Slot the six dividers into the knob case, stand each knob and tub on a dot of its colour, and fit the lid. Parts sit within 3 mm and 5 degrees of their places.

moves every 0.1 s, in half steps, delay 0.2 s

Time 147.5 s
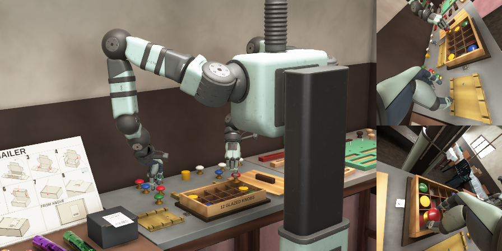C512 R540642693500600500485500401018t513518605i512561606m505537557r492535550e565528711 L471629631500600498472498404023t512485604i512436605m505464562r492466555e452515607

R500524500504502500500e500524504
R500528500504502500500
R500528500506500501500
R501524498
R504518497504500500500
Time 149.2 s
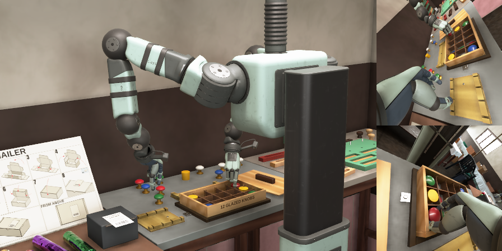C512 R540651693500600506484506401020t512517605i512563606m505537557r492535550e563536711 L471629631500600498472498404023t512485604i512436605m505464562r492466555e452515607

Rt500496500i500503500
Rt500494500i500504500
Rt500493500i500505500
Rt500492500
Rt500491499i500506499
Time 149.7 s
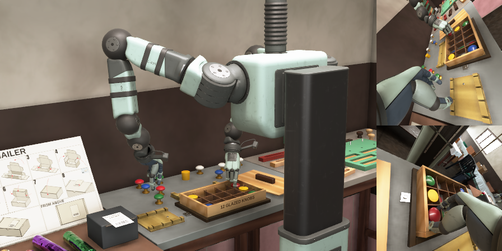C512 R540651693500600506484506401020t512517605i512563606m505537557r492535550e563536711 L471629631500600498472498404023t512485604i512436605m505464562r492466555e452515607

Rt500490499i500507499
hold
Rt500489500i500509500
R504494502t500488501
R504474502t500487501i500510501
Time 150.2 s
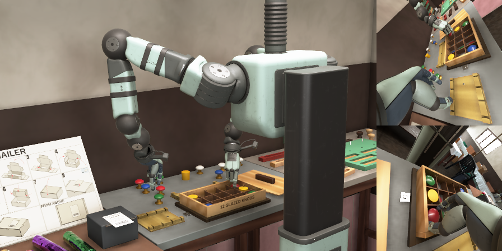C512 R539651693500600506484506401020t513517604i513562605m505537557r492535550e563536710 L471629631500600498472498404023t512485604i512436605m505464562r492466555e452515607

R504454511500502500500i500511501
R498456547499518502500t500489500i500506501
R491470584499536502500t500494500i500496500m500500501r500500501
R488486601499550502500t500506500i500492500m500500503r500499503
R487496602498560504500t500509500m500500504r500499504
